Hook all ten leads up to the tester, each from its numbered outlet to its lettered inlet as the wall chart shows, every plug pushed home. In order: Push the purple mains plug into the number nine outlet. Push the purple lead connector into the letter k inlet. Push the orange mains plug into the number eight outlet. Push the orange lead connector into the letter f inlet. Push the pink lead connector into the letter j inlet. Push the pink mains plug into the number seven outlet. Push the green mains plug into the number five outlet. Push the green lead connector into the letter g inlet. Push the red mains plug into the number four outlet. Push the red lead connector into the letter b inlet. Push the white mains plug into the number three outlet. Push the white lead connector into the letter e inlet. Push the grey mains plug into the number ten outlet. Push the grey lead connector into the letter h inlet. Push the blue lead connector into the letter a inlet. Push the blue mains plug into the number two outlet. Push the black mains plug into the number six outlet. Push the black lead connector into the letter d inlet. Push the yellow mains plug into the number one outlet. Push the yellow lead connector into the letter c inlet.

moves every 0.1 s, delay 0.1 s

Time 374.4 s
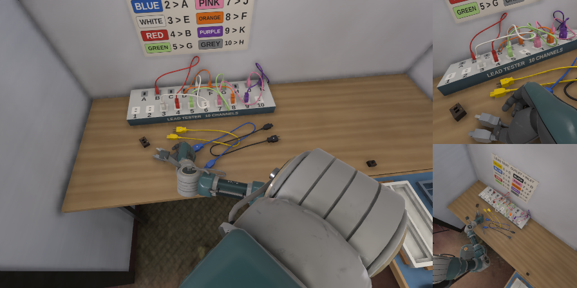C558 R455668348432566532543500590015t515525624i515567625m507543574r490540566l479539560e556627289 E455557

R487500503t500497501i499503501m500500501r500500501l500500501
R487500503l500500501
R491499502
hold
hold
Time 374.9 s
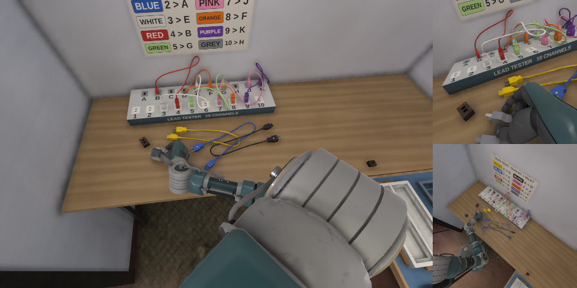C558 R449668350432566532543500590014t515526625i515567626m506543574r490540567l479539560e550629290 E455557

hold
Rr500500499
hold
R501500499
hold
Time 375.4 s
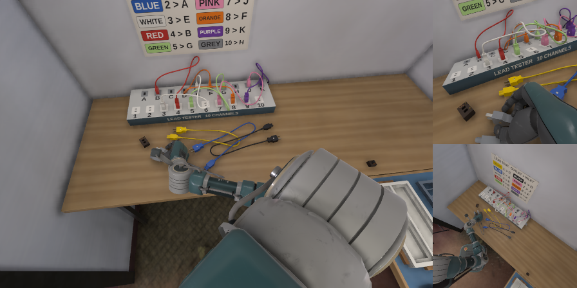C558 R449668350432566532543500590014t515526625i515567626m506543574r490540566l479539560e550629290 E455557

hold
hold
hold
R499500500500496500500t500506500i500494500
R498500500500493500500
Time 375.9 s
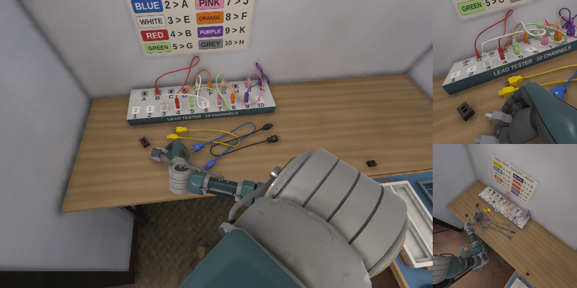C558 R449668350432566532543500590014t515526625i515567626m506543574r490540566l479539560e550629290 E455557

R499500500501494500500t500506500i501494500
Rt500505500i501493500
Rt500505500i501494500
Rt500502499i500497499
Rt500512497i501488496m500500499r500500499l500500499
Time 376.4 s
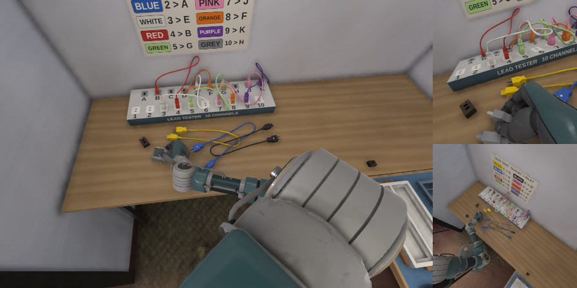C558 R449669350430566528536500593004t515532625i516560627m506543574r490540566l479539560e552627292 E455557

Rt501521493i503479492m500500497r500500497l501500497
Rt502526490i505474489
R500499499t503528489i505472488m500500497r500500497
Rt503530487i506471486m500500497r500500497l501500497
Rm500500497
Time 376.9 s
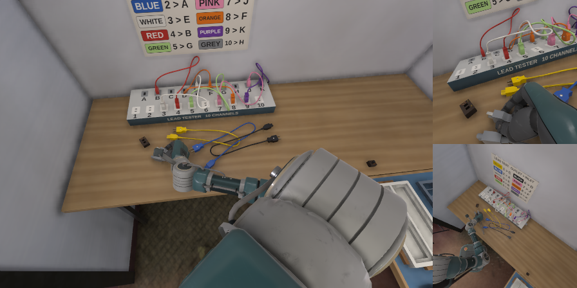C558 R449669350430566528536500593002t515534625i516558626m506543572r490540563l479539557e552627292 E455557

Ri505471485m500500497r500500497
Rm500500497r500500497l500500498
Rm500500497l500500498
hold
R500498499t504530487m500500497r500501498l500501498
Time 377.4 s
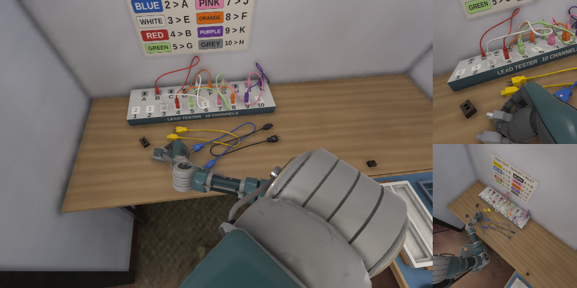C558 R449669350430566528536500593002t514534625i517558626m507544567r491540559l479539554e552627292 E455557

R501485499500499500500e506495508
R504468499500497500500e513490514
R510454499500493500500i505470485m500501498r499501499l500501499e524482521
R517448499500489500500e535473526
R522444499500486500500e543460533
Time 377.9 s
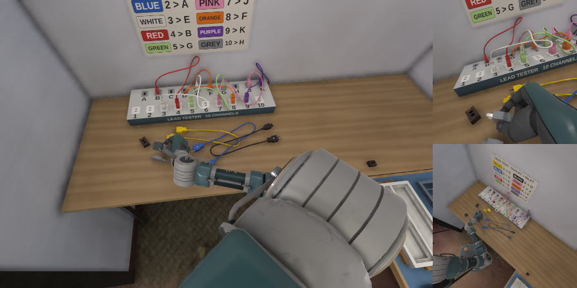C558 R451658351429566524532500595002t513534625i517557626m507544564r490541557l479540552e557624297 E455557

R524442499500484500500r500502499l500501499e547448537
R525440499500482500500e548433539
R525441499500482500500e546420538
R520451498500485500500
R513463497500488499500e524439518
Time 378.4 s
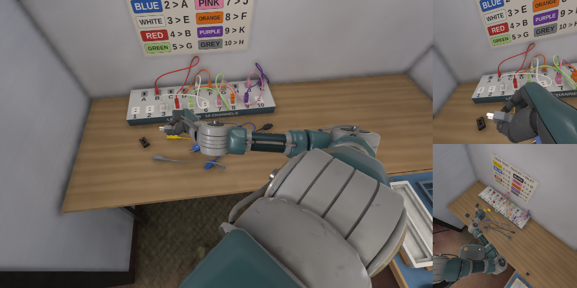C558 R463628351425566504505500600002t513534625i516557626m507545563r490543556l478542550e580595315 E455557

R510470498500491499500e518449510
R510471499500491499500e516452505
R510471498501490498500e515462498
R508471498501489497500e514480491
R508469498501489497500e513494486
